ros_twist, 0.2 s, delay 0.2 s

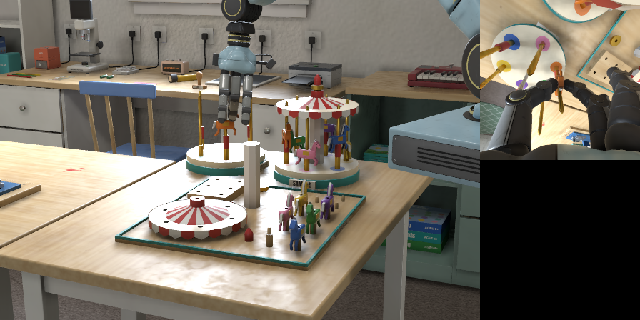R 804 40 168, 0 14 -99, -74 66 10, 5, tips 0 -15 175, 30 94 177, 0 14 178, -30 94 177. Base. Camera -646 1410 575, 70 -67 -26, -70 -72 -1

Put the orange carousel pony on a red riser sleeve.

twist: {linear: {x: 0.001, y: -0.004, z: -0.015}, angular: {x: 0.00, y: 0.00, z: 0.00}}
gripper: {position: 0.007}
thumb: {thumb_x: 0.000, thumb_y: -0.020, thumb_z: 0.005}
index: {index_x: 0.000, index_y: 0.000, index_z: 0.000}
middle: {middle_x: 0.000, middle_y: 0.030, middle_z: 0.010}
ring: {ring_x: 0.000, ring_y: 0.000, ring_z: 0.000}
cmd_vel: {linear: {x: 0.000, y: 0.000}, angular: {z: 0.00}}
